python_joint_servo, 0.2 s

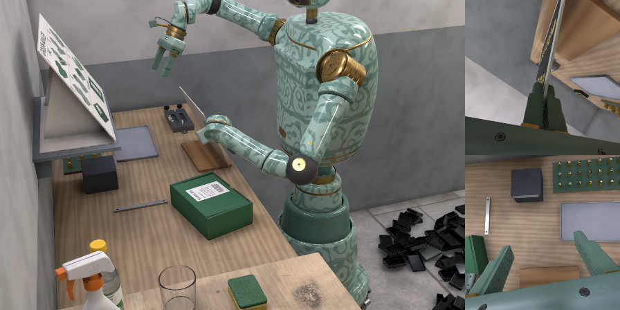R joints 121 42 -99 107 111 -87 80, 544 -162 351, 49 11 -86, 22 -98 0, 80. L joints 42 30 -49 106 -106 70 -45, 404 -22 160, -11 -89 -44, 92 7 -38, 3. Torso joints 350. Base. Camera 783 1590 917, -24 -86 -46, -96 28 -2
right.servo_j([2.117, 0.739, -1.735, 1.867, 1.941, -1.518, 1.388])
right.gripper.move(0.080)
left.servo_j([0.736, 0.521, -0.861, 1.855, -1.846, 1.217, -0.785])
left.gripper.move(0.003)
torso.move(0.350)
base.move(0.000, 0.000, 0.000)

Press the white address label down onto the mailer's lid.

left.servo_j([0.728, 0.522, -0.857, 1.853, -1.837, 1.214, -0.794])
left.gripper.move(0.000)
